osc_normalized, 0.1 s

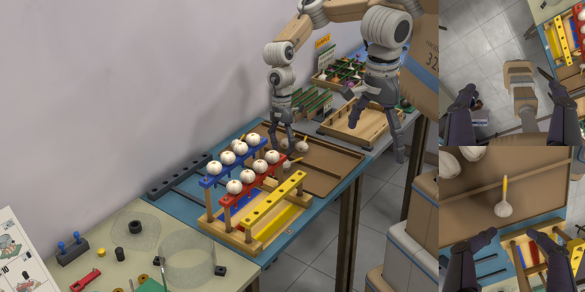R 338 -405 98, 12 19 -97, -13 98 18, 51, tips 0 -34 146, 0 34 147. L 399 92 430, 0 0 -100, 0 -100 0, 126, tips 0 75 146, 0 -74 147. Base. Camera 989 771 994, -29 -79 -54, -91 40 -8

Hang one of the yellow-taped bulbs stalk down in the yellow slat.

[-0.007, -0.023, -0.040, -0.021, 0.129, 0.002, 0.18, 0.000, 0.000, 0.000, 0.000, 0.000, 0.000, 0.002, 0.000, 0.000, 0.000, 0.000, 0.000, -1.00, 0.000, 0.000, 0.000, 0.000, 0.000, 0.000, 0.000, 0.000, 0.000]
